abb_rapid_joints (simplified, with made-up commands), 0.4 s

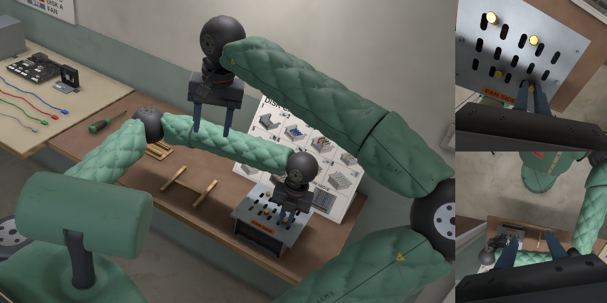R joints 150 31 -96 112 -34 95 -128, 430 -4 482, 0 0 -100, -47 88 0, 54. L joints 93 14 -82 101 94 -99 -77, 669 -157 96, 0 0 -100, 26 -97 0, 13. Torso joints 504. Base. Camera -243 -410 1034, 70 37 -61, 55 -82 13
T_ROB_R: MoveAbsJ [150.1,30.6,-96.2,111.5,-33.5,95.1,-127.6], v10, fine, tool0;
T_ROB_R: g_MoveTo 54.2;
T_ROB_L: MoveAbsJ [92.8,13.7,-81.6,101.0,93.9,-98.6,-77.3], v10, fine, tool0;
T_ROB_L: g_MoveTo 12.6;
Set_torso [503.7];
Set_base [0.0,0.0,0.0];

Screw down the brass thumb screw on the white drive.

T_ROB_L: MoveAbsJ [91.9,13.9,-80.5,101.4,93.0,-99.1,-128.6], v20, fine, tool0;
T_ROB_L: g_MoveTo 0.0;
